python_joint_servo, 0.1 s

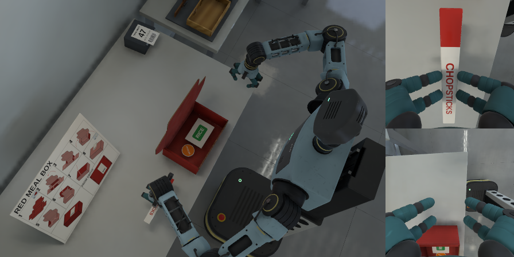R joints 46 77 -61 121 75 -82 -135, 381 -313 131, 0 0 -100, -100 3 0, 47, tips 19 -32 116, 19 32 116, -19 32 116, -19 -32 116. L joints 28 58 -41 103 61 -89 32, 439 323 76, 0 0 -100, -100 -2 0, 21, tips 19 18 108, 19 -19 108, -19 -19 108, -19 18 109. Torso joints 740. Base. Camera 327 604 1594, 9 -38 -92, -87 -47 11
right.servo_j([0.800, 1.349, -1.065, 2.120, 1.306, -1.438, -2.360])
right.gripper.move(0.047)
right.move_thumb(0.019, -0.032, 0.116)
right.move_index(0.019, 0.032, 0.116)
right.move_middle(-0.019, 0.032, 0.116)
right.move_ring(-0.019, -0.032, 0.116)
left.servo_j([0.494, 1.015, -0.708, 1.789, 1.065, -1.548, 0.562])
left.gripper.move(0.021)
left.move_thumb(0.019, 0.018, 0.108)
left.move_index(0.019, -0.019, 0.108)
left.move_middle(-0.019, -0.019, 0.108)
left.move_ring(-0.019, 0.018, 0.109)
torso.move(0.740)
base.move(0.000, 0.000, 0.000)

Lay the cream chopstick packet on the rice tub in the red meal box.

right.servo_j([0.799, 1.350, -1.065, 2.120, 1.306, -1.437, -2.361])
right.gripper.move(0.048)
right.move_thumb(0.019, -0.032, 0.115)
right.move_index(0.019, 0.033, 0.115)
right.move_middle(-0.019, 0.032, 0.115)
left.servo_j([0.561, 0.878, -0.765, 1.858, 0.997, -1.660, 0.704])
left.gripper.move(0.006)
left.move_thumb(0.019, 0.015, 0.106)
left.move_index(0.019, -0.013, 0.105)
left.move_middle(-0.019, -0.013, 0.105)
left.move_ring(-0.019, 0.012, 0.105)
